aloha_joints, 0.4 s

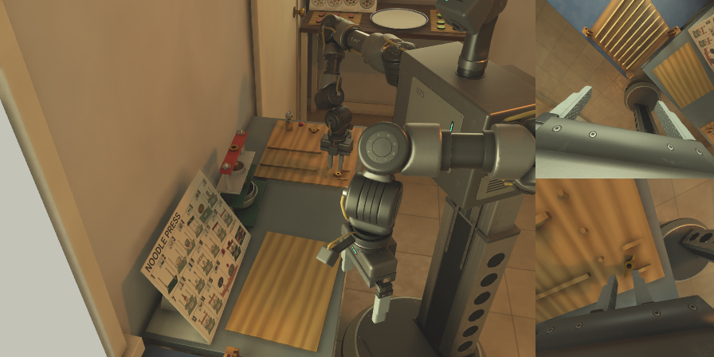R joints 72 87 -136 131 -33 -37 67, 163 -461 59, 0 0 -100, -73 68 0, 27. L joints -40 142 44 94 -78 36 134, 517 391 471, 0 0 -100, 0 -100 0, 110. Torso joints 832. Base. Camera 831 888 1168, -22 -76 -61, -95 31 -4
[-0.690, 2.471, 0.773, 1.648, -1.361, 0.635, 2.343, 1.00, 1.252, 1.519, -2.369, 2.280, -0.582, -0.644, 1.166, 0.24, 0.832, 0.000, 0.000, 0.000]

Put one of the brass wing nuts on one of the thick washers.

[-0.696, 2.469, 0.774, 1.651, -1.356, 0.630, 2.347, 1.00, 0.905, 1.503, -2.119, 2.248, -0.462, -0.669, 1.087, 0.24, 0.836, 0.000, 0.000, 0.000]
